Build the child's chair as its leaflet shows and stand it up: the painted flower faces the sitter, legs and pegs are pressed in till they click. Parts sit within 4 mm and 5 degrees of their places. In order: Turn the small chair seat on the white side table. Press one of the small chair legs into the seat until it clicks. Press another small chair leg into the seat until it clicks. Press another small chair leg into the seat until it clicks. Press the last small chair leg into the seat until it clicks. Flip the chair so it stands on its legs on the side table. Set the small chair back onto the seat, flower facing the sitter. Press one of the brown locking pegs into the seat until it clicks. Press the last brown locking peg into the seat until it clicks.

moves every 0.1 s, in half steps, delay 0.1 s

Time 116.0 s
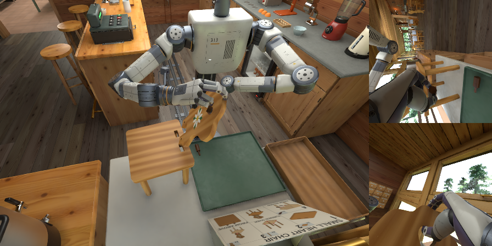C549 R522588353591541498539413470045t514516624i523575625m506576625r490538559l479540553e425624417 L522668404483564425598500478006t515467624i515436625m506455562r490457556l478458551e626611407

R392478547477462460500e575606506 L466388519501546503500e498356495
R391484549477462460500e589592495 L466388519501546503500e495350506
R398492548479462461500e594576486 L465390521500548500500e489348519
R406504546481466466500e592558480 L467390522500548500500e483350530
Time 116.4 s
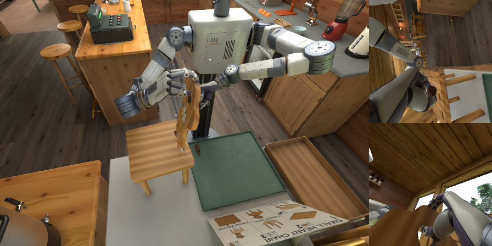C549 R502583362597518514519402490045t514516624i523575625m506576625r490538559l479540553e437644419 L514647408461564434587501450006t515467624i515436625m506455562r490457556l478458551e626585405

R426518537485472472500e582544482 L470398521500544500500
R455530523492482485500e568534489 L478422518502532501500
R484534510496490494500e550524493 L485448513502522501500
R499524502500494500500e529512496 L493476505
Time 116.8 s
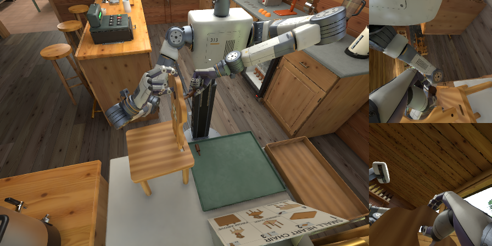C549 R489585369596504527504400501045t515516624i523575625m506576625r490538559l479540553e452653417 L508630412446564446571501430006t515467624i515436625m506455562r490457556l478458551e622559411

Re512504497
hold
R503500499 L500500500
R502500501
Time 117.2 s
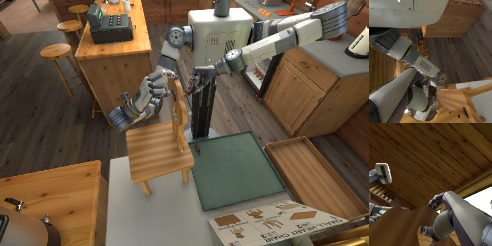C549 R489587369596504529504400501045t515516624i523575625m505576625r490538559l479540553e456655417 L508628413444564448569501428006t515467624i515436625m506455562r490457556l478458551e621556413

R502500501498500499500
hold
hold
R499502502499498497500
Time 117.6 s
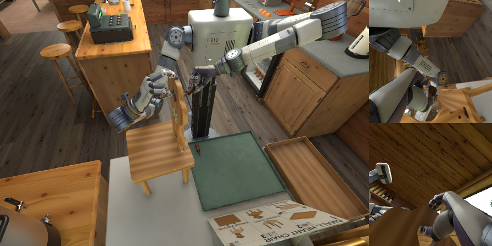C549 R490587369596504529504400502045t515516624i523575625m505576625r490538559l479540553e456655417 L508628413444564447569501428006t515467624i515436625m506455562r490457556l478458551e622556413

R498506504500496496500e515508501
R497510505e524512501
R498512504e525512499
R501508503
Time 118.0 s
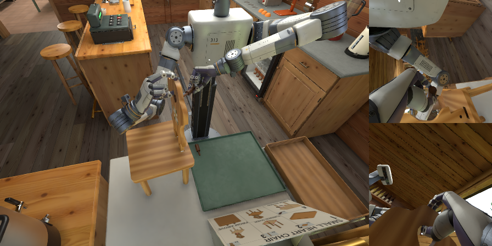C549 R489589369595502530502400502045t515516624i523575625m505576625r490538559l479540553e458656417 L508628413444564447569501428006t515467624i515436625m506455562r490457556l478458551e622556413

hold
hold
Lt503467484i507534483
hold
hold
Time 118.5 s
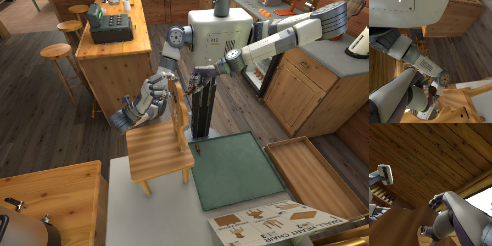C549 R489590369595502530502400502045t515516624i523575625m505576625r490538559l479540553e460657417 L508628413444564447569501428006t515467624i515436625m506455562r490457556l478458551e622556413

R500498500501500498500
hold
hold
hold
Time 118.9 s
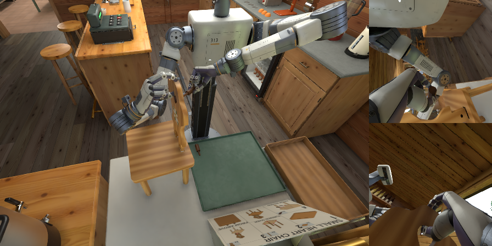C549 R489590369595502531501400501045t515516624i523575625m505576625r490538559l479540553e460657417 L508628413444564447569501428006t515466624i515436625m506455562r490457556l478458551e622556413

hold
hold
R501500503
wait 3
R497502501
R497506501
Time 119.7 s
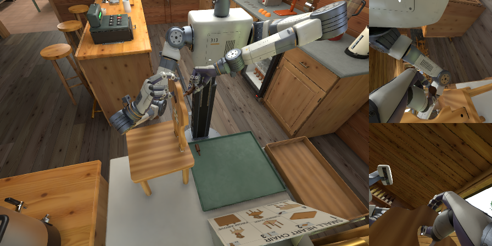C549 R489590370595502530501400501045t515516624i523575625m505576625r490538559l479540553e460657417 L508628413444564447569501428006t515466624i515436625m506455562r490457556l478458551e622556413

R497510501
R499510502
R499510502
R500508500
